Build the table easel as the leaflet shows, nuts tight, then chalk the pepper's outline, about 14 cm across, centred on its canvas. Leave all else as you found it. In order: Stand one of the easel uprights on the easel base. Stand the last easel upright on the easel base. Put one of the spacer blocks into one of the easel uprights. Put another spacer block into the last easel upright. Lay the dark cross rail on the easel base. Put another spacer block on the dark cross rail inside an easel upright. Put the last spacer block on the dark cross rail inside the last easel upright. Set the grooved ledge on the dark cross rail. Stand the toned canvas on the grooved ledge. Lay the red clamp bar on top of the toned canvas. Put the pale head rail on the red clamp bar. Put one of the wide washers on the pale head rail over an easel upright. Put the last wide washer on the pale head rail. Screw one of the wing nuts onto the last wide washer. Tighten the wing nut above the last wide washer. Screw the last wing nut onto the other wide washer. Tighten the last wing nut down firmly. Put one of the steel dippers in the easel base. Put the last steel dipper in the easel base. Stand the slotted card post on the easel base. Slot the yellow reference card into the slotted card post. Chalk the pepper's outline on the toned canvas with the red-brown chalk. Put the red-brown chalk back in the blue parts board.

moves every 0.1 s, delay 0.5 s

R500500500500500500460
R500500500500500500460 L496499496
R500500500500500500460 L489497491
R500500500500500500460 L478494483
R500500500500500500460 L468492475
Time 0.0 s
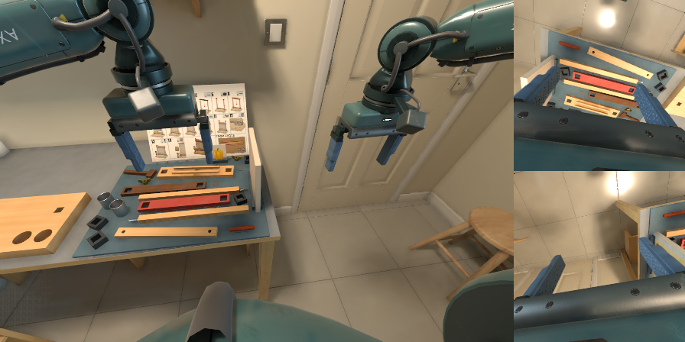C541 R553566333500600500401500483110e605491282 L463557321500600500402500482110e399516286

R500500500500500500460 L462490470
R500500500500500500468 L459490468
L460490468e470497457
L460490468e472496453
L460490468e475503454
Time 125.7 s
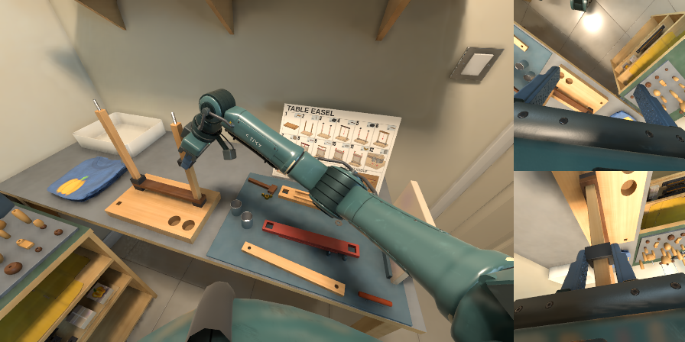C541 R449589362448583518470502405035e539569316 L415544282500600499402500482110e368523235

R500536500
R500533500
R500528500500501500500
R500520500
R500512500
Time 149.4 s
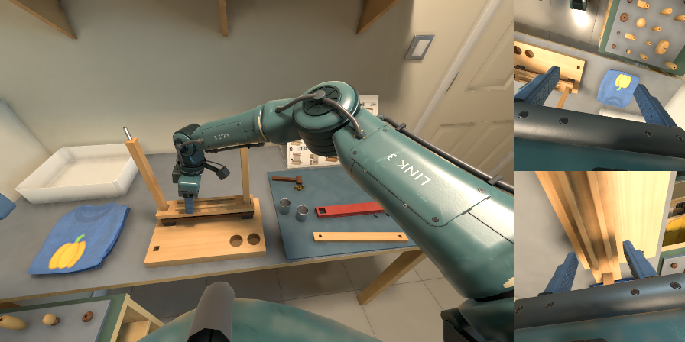C541 R451613346480598499512501401067e526532318 L415545282500600499402500482110e368523235

R502451483502495499500
R504451482503493499500
R511453485503491499500
R519455488504489498500
R531462492504488498500
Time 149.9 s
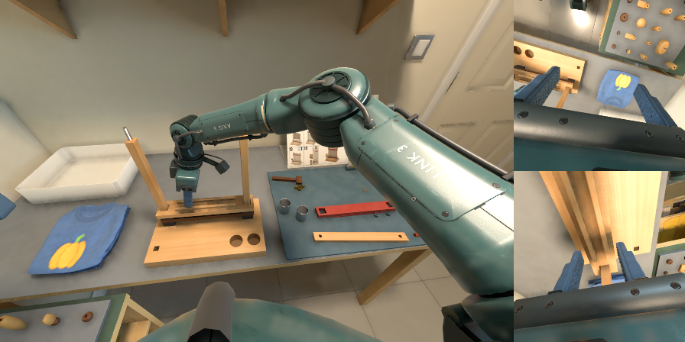C541 R451605344480598499513502401045e528526318 L415545282500600499402500482110e368523235

R541470497504488498500
R548479502504488498500
R551487505504489498500
R552492507503489498500
R552495509503488498500
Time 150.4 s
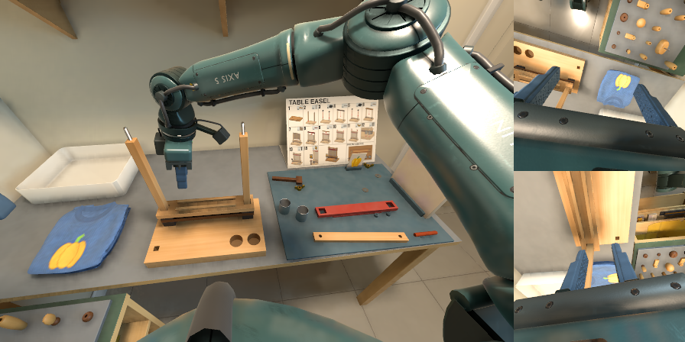C541 R456580336482598503526507404036e537507314 L415545282500600499402500482110e368523235

R552498510504488497500
R552500510504489497500
R552500510504489497500
R552500510503489497500e541505486
R552500510503488497500e540507484
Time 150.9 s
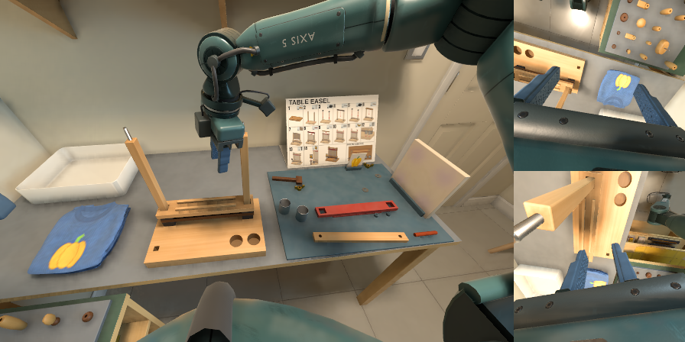C541 R482569337484599506547513412036e561499313 L415545282500600499402500482110e368523235

R553500510504488497500e540510483
R553500511504489497500e538512482
R552500511503489497500e535513481
R551500510503488497500e532515481
R552500510503488496500e530515480
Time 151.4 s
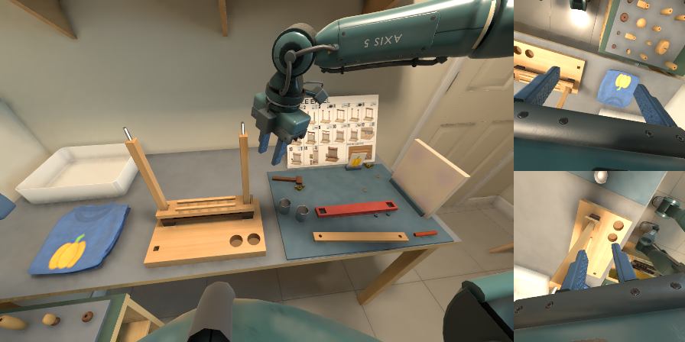C541 R510568343487599510565516426036e585501307 L415545282500600499402500482110e368523235

R553500510504489496500e527515479
R552500511504489497500e525516479
R552500511503489497500e522516480
R552500511503488496500
R552500510503488496500
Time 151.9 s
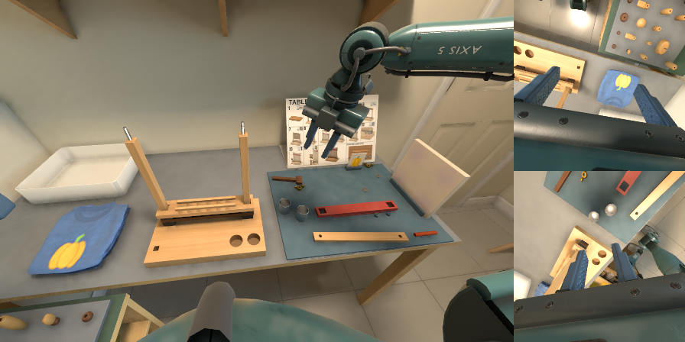C541 R541568349489598514582517445036e609510295 L415545282500600499402500482110e368523235

R552500510503489496500
R552500510503489496500
R552500510503488496500
R552500510503488495500
R552500511503489495500
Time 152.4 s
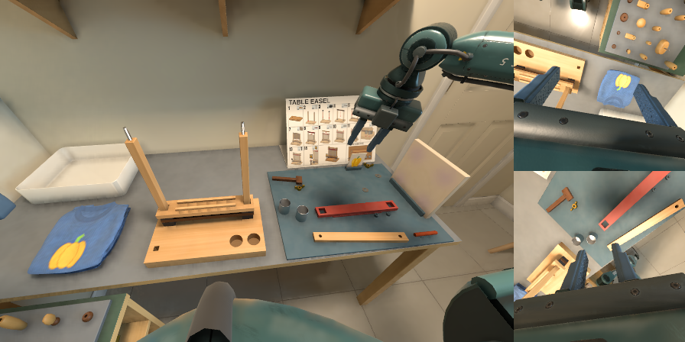C541 R566568355491598517592515463036e619517287 L415545282500600499402500482110e368523235

R551500511503489496500
R552500510503488496500
R553499510503489495500
R552500510503490495500
R551500511502491496500
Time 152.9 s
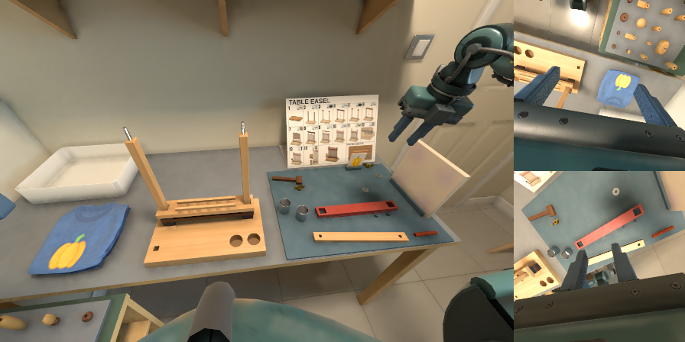C541 R595568360494598521598509484036e625525279 L415545282500600499402500482110e368523235

R551501511502493497500
R546505510501495498500
R539509509
R523513508501499499500
R508514505
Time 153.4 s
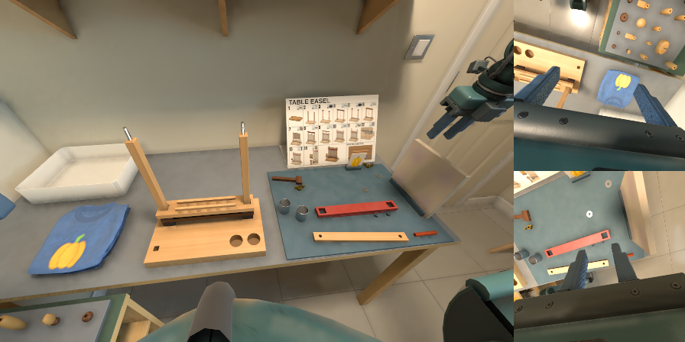C541 R623567366497597525600502504036e626527278 L415545282500600499402500482110e368523235

R501509502
hold
hold
hold
R500507501
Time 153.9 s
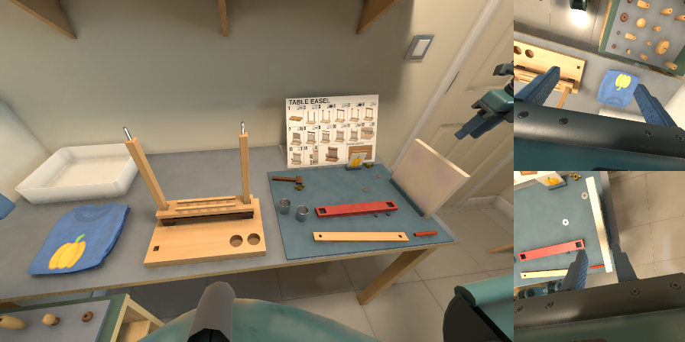C541 R645571371498597526599499512036e622527286 L415545282500600499402500482110e368523235

R500515502
R500527503e500505503
R499535504e499505504
R499536505e498509506
R499533505500501500500
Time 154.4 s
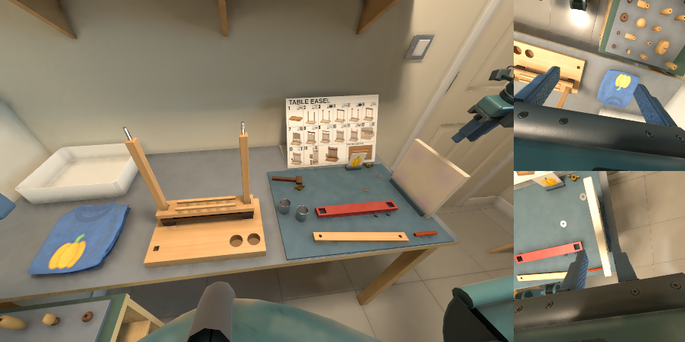C541 R645573372498596526599498512036e622527286 L415545282500600499402500482110e368523235

R500525504
R500518502
R500512501
R500509501
R500506501
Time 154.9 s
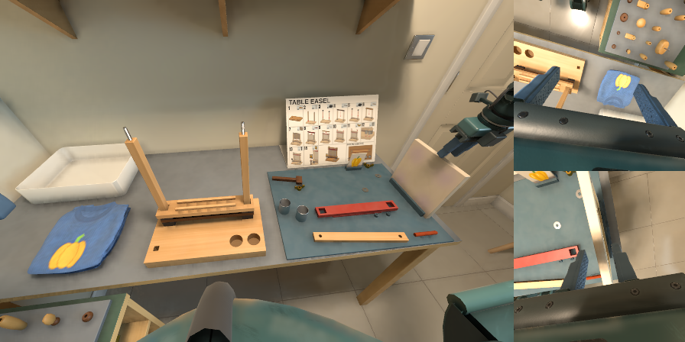C541 R645591374498597526599498512036e621532289 L415545282500600499402500482110e368523235

hold
hold
R500499500500500500493
hold
R500500500500500500493
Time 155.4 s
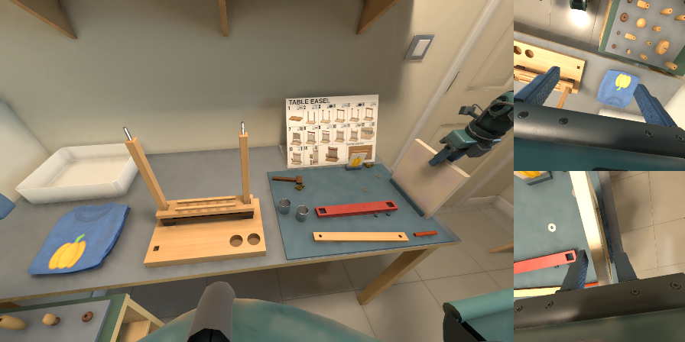C541 R645598374498597526599498512036e620534290 L415545282500600499402500482110e368523235

hold
R499500500500500500493
hold
R500500500500500500493
hold
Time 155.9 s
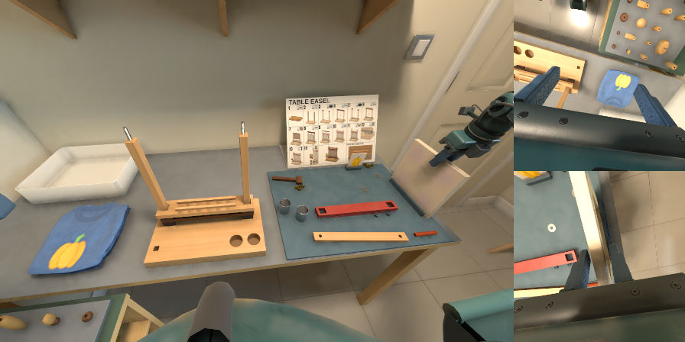C541 R645598375498597526599498512023e620534290 L415545282500600499402500482110e368523235

hold
R500500500500500500495
hold
hold
hold
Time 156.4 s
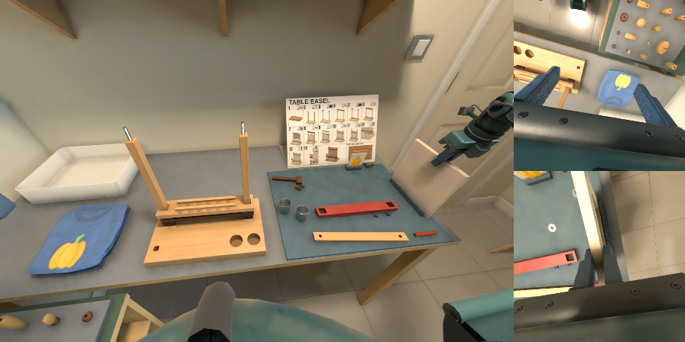C541 R645598375498597526599499512012e620534290 L415545282500600499402500482110e368523235

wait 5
R500493500
R500483500
R498469501
R493461500
R477465499
R461474499
R452484498
R448490498e504494492
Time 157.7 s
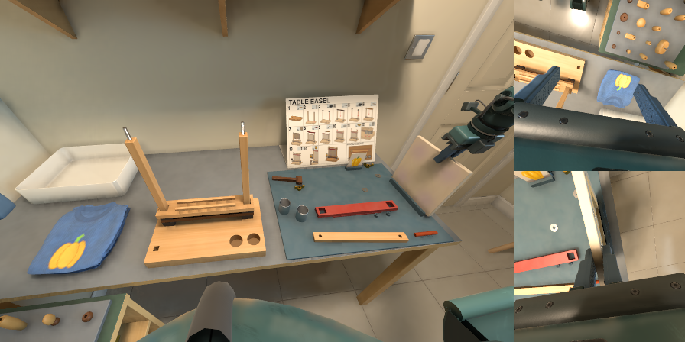C541 R645593375498597526599498512012e620533290 L415545282500600499402500482110e368523235

R447494498e501494497
R447495499e498493501
R446495498
R447494498
R447495498
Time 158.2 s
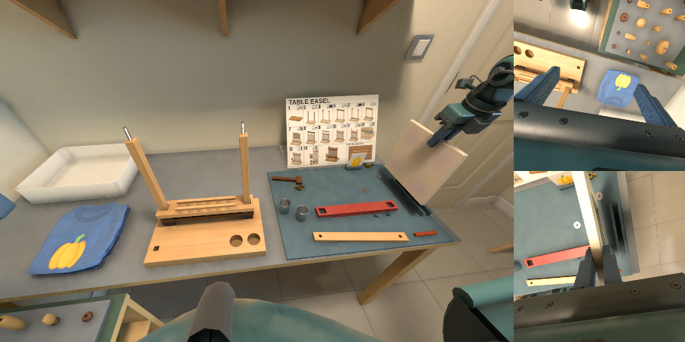C541 R627579374499596526599498511012e623528285 L415545282500600499402500482110e368523235

R447495498
R447495498
R447494498500499500500e485487516
R447494498499495500500e481485519
R447494498499491499500e480487519
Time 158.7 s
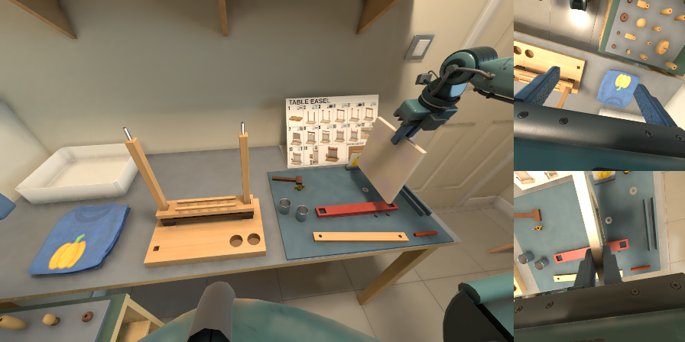C541 R598576373499596527599498511012e622525285 L415545282500600499402500482110e368523235

R450496498498486499500e479489519
R453496498498483499500e477489519
R453495498498482499500
R454495498498482499500
R454495498498481500500
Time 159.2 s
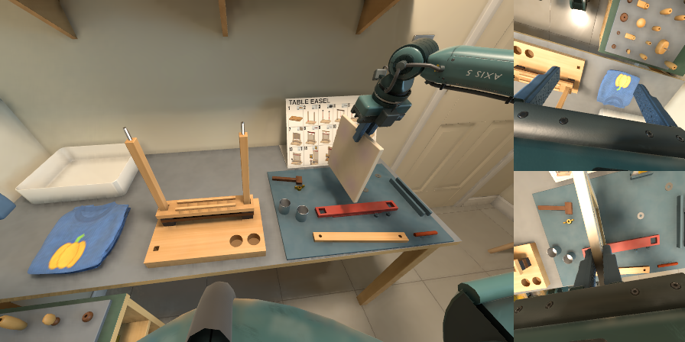C541 R569574371497597525599498516012e614519294 L415545282500600499402500482110e368523235

R454495497499481500500
R454495497499482500500
R454496497499482500500
R454496498499481500500
R454495498499482500500
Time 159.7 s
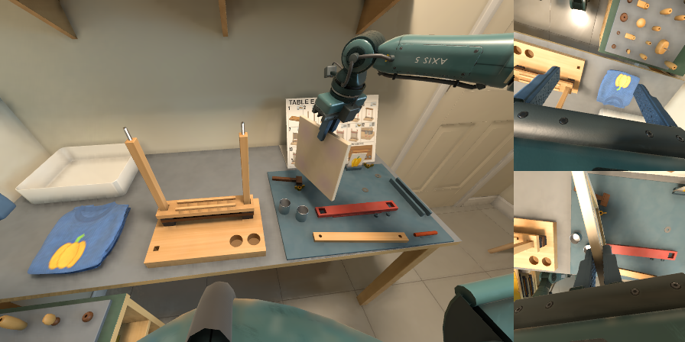C541 R544572370493598520588497546012e602514304 L415545282500600499402500482110e368523235

R454495498499482501500e466498512
R454495498500482501500
R454495498500481501500
R454495497500481501500
R454496497500482502500
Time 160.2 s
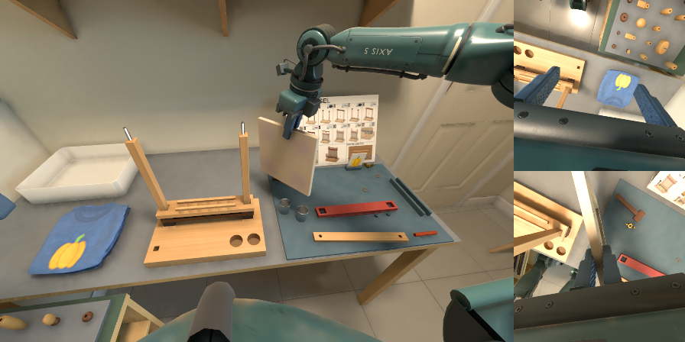C541 R516569368487598513565498576012e582513314 L415545282500600499402500482110e368523235

R454496497501482502500
R454495497501482502500
R454495495501482502500
R455495490501482503500
R459496484501482503500
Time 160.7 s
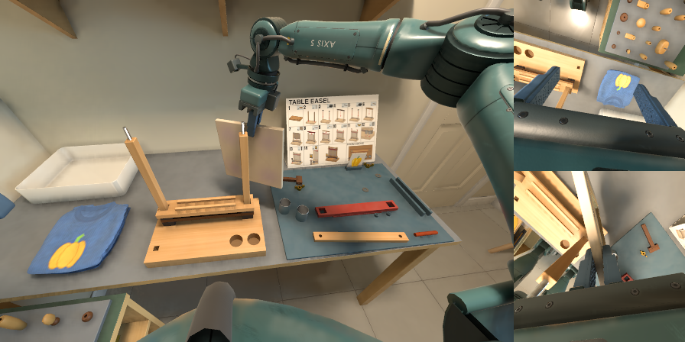C541 R494567367483598507538500593012e567513319 L415545282500600499402500482110e368523235

R472497472501485503500
R485500462501488502500
R496504466501493501500e516494501
R500510476500497501500e513496501
R501514488
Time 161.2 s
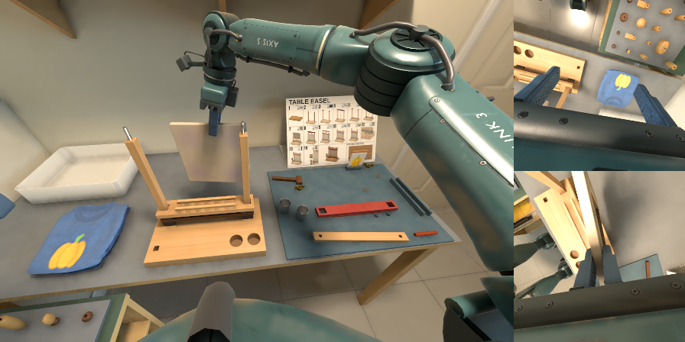C541 R469565363477597501504500600012e545517320 L415545282500600499402500482110e368523235

R501513496499500500500
R501507500
hold
hold
R500501500
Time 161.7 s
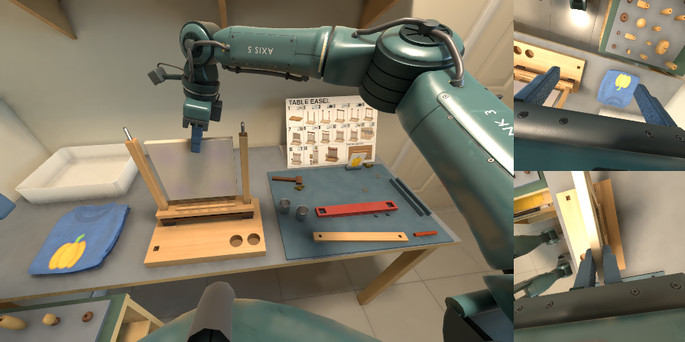C541 R463568347475597499489498599012e547516320 L415545282500600499402500482110e368523235

R500504500
R501506500
R501507501
R500508500
R499507500
R500504500
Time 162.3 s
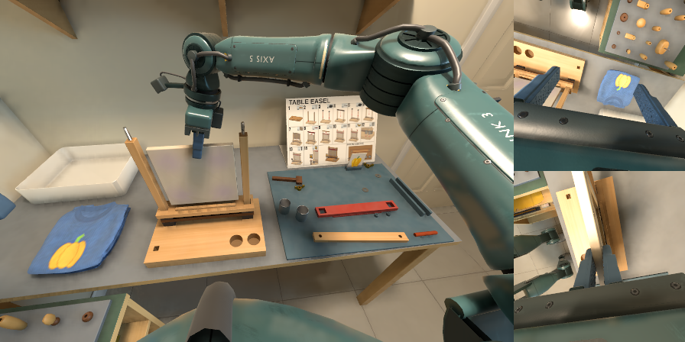C541 R463571347475597498489499599012e547517320 L415545282500600499402500482110e368523235

hold
hold
hold
R500501500500500500520
hold
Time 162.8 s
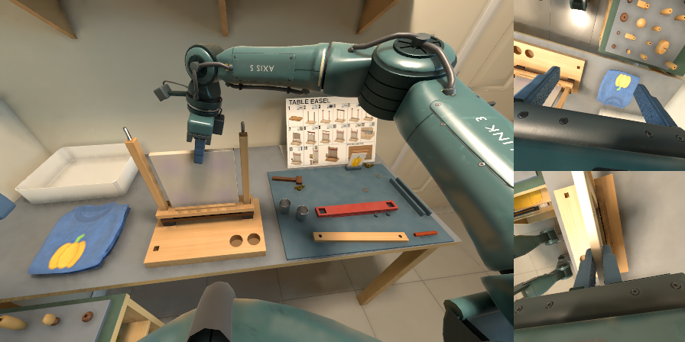C541 R463575348475597498489499599012e548519321 L415545282500600499402500482110e368523235

hold
hold
hold
hold
hold
hold
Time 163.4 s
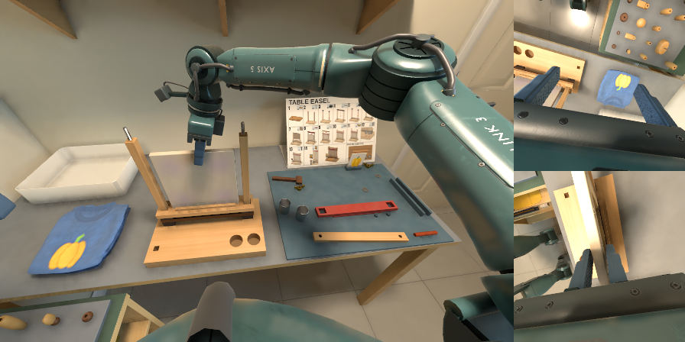C541 R464575348475597498489499599025e548519321 L415545282500600499402500482110e368523235

R501498500
R502494500
R503487500
R505480500
R505479501
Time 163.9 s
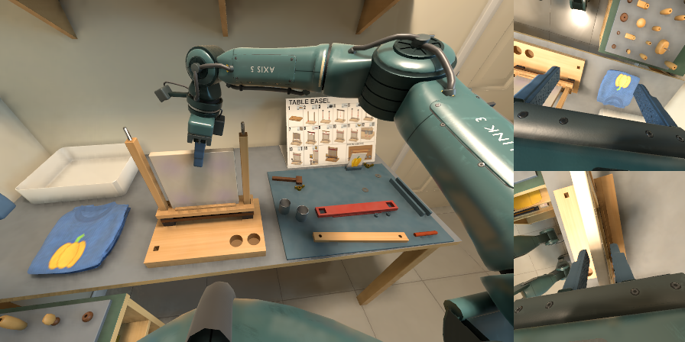C541 R464575348475597498489499599032e548519321 L415545282500600499402500482110e368523235

R505484501
R503491500
R501496500
hold
hold
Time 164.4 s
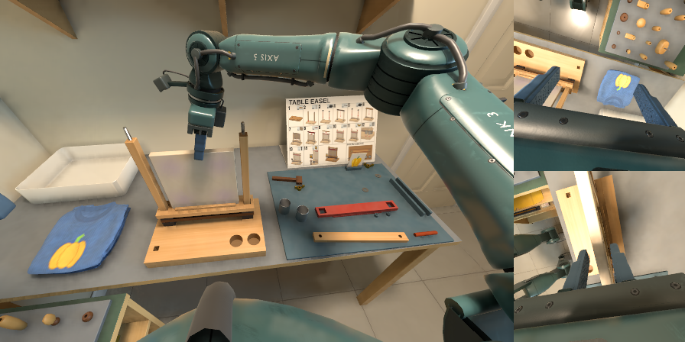C541 R465568348475597499489499599032e549517320 L415545282500600499402500482110e368523235

hold
R506495501500500500524
R514491501
R529495502500500499500
R543504503
R550511504500500498500
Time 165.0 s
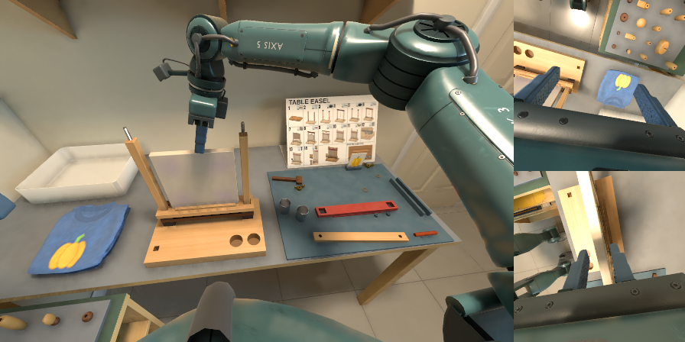C541 R466565348475597498489499599032e550515320 L415545282500600499402500482110e368523235

R552513504500500497500e542502495
R550514504500500496500e538502493
R550514504500500496500e536504492
R550515504500500496500
R550516505500499496500
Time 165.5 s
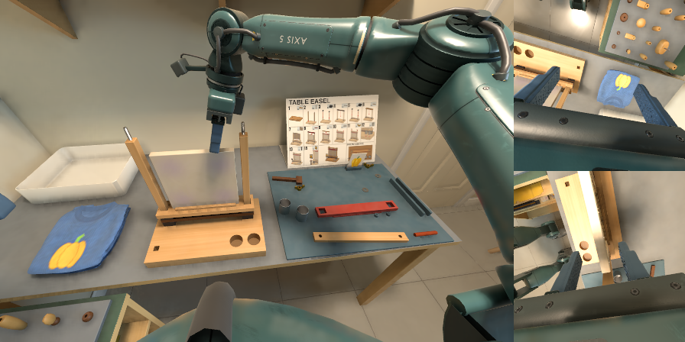C541 R478564349476597499489499599056e561514320 L415545282500600499402500482110e368523235

R550517505500499496500
R550518505500500497500
R549518504500500497500
R550519505500500496500e527507485
R549518505501500496500
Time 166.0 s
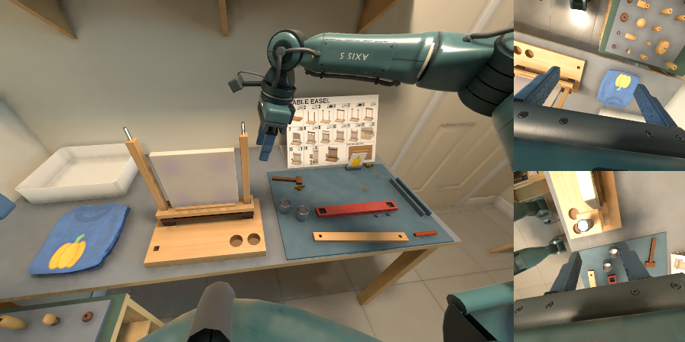C541 R505571351481598499489499599056e582516316 L415545282500600499402500482110e368523235

R548518505501500496500
R549519505500500496500
R549519505500500496500
R549518505500500496500
R549518505500500497500
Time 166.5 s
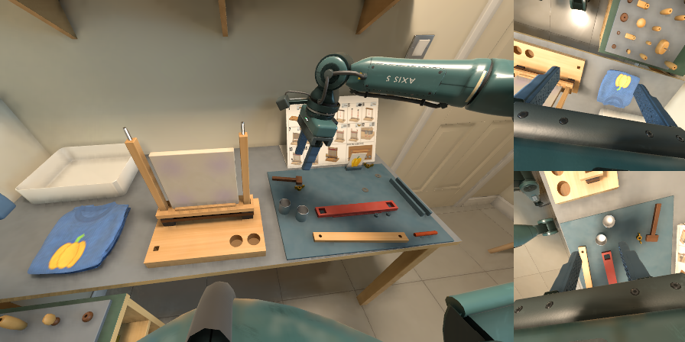C541 R532581354487599499488499599056e599522309 L415545282500600499402500482110e368523235

R549519506501500497500e514506486
R549519505501500496500
R549518505501500496500
R547519505500500497500
R543522505
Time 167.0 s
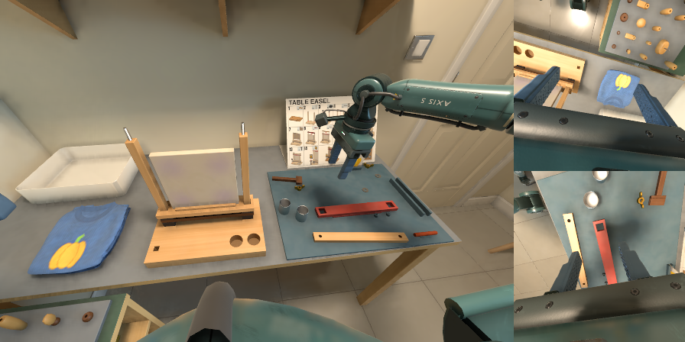C541 R558591357494600500488500599056e611528300 L415545282500600499402500482110e368523235

R534523503500500499500
R520521502
R507517501
hold
R499503500
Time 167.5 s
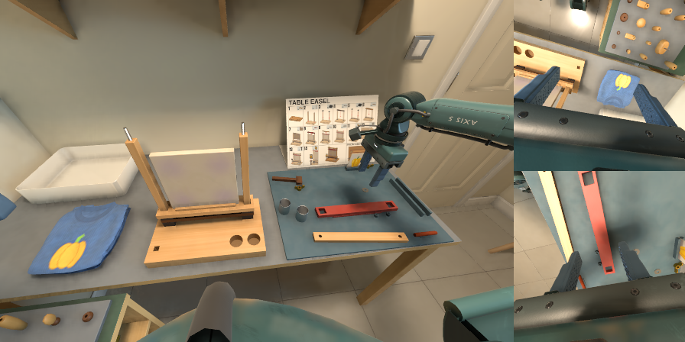C541 R587602360500600500487500599056e618533292 L415545282500600499402500482110e368523235

R499500500
hold
R500501500
R500508500
R500518500
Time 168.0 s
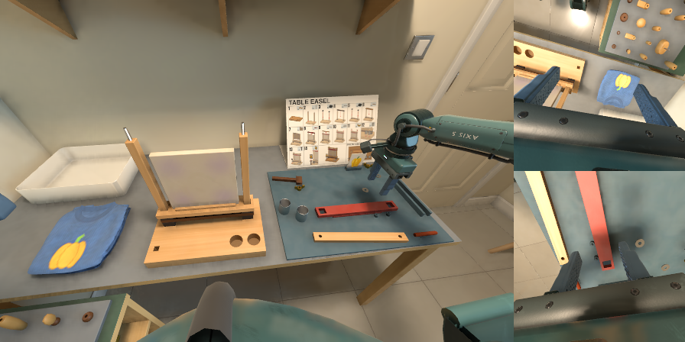C541 R594611361501600500487500599056e619536292 L415545282500600499402500482110e368523235

R500531500
R500541500e494510510
R500545500e491511511
R500541500
R500531500
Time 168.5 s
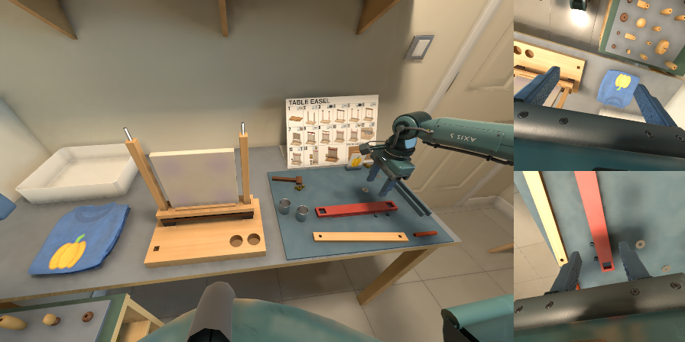C541 R594613361501600500487500599056e619536292 L415545282500600499402500482110e368523235

R500523500
R500516500
R500511500
R500506500
hold
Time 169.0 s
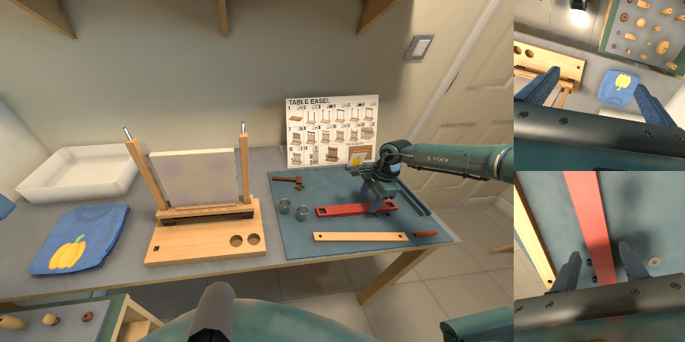C541 R594634361500600500487500599056e615542297 L415545282500600499402500482110e368523235

hold
R500500500500501500460
R500500500500501500460
R500500500500500500460
R500500500500500500460
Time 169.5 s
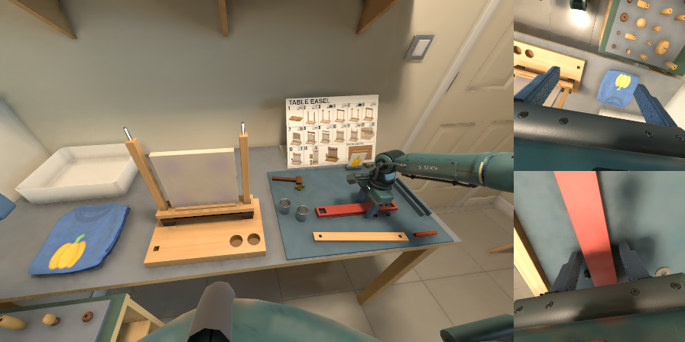C541 R594641361500600500487500599056e613545299 L415545282500600499402500482110e368523235

R500500500500500500464
hold
hold
hold
hold
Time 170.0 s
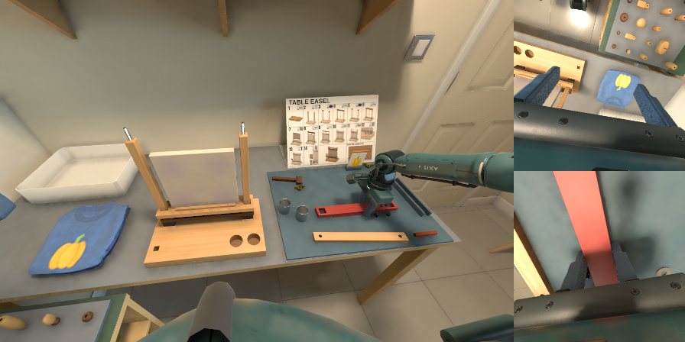C541 R594641361500600500488500599036e613546299 L415545282500600499402500482110e368523235

hold
R500492500
R499483500
R491472498
R480464494
R470461492
R465462490
R463464489e500484499
R462464489
